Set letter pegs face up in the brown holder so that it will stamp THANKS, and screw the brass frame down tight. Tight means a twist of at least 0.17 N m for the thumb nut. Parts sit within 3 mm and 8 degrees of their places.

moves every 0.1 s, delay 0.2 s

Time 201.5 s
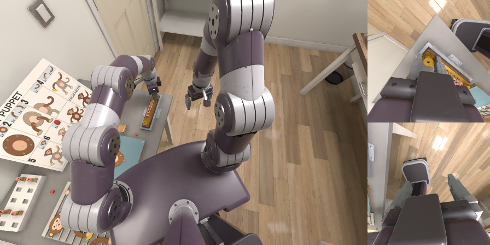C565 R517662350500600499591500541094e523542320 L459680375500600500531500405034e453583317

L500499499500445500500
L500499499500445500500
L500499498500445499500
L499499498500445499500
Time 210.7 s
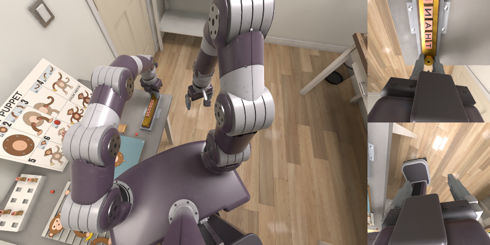C565 R517662350500600499591500541094e523542320 L459680374500600500407500538024e453584317

L500499498500523500500
L499499498500544500492
L499499498500554500500
L499499498500555500500
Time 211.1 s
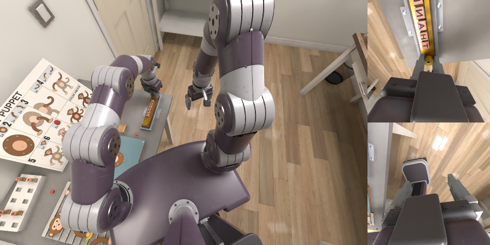C565 R517662350500600499591500541094e523542319 L459680374500600500414500550024e453583317

L499499498500555499500
L499499498500555499500
L499499498500555500500
L500499498500555500500
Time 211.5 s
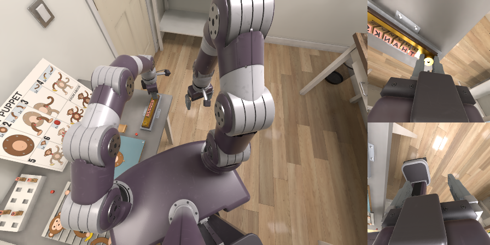C565 R517662350500600499591500541094e523542319 L458680374500600500487500599024e453583317

L500499498500555500500
L500499498500555499500
L499499498500556499500
L499499498500555500500
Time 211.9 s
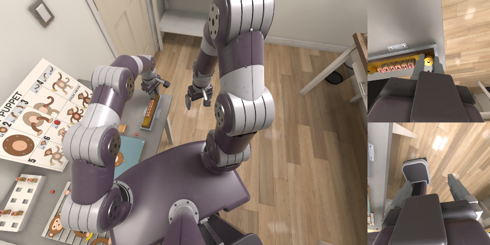C565 R517662350500600499591500541094e523542319 L459680374500600500564500577024e453583317

L499499498500555500500
L499499498500555500500
L499499498500555500500
L500499498500555500500
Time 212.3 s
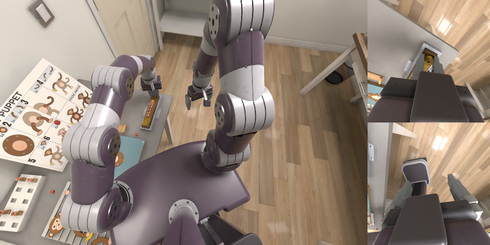C565 R517662350500600499591500541094e523542319 L459680374500600500599500515024e453583317

L500499498500555500500
L499499498500556499500
L499499498500555499500
L499499498500555500500
